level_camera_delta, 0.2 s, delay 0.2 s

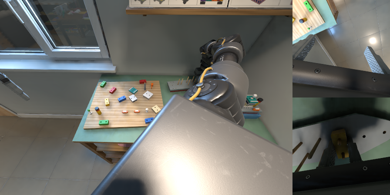R 425 608 678, 0 100 0, 99 0 14, 25. L -404 251 166, 0 100 0, -62 0 -79, 110. Base. Head -52 50. Camera 663, 0 77 64, 100 0 0

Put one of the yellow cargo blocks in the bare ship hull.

R500504499500500500494 L500500499
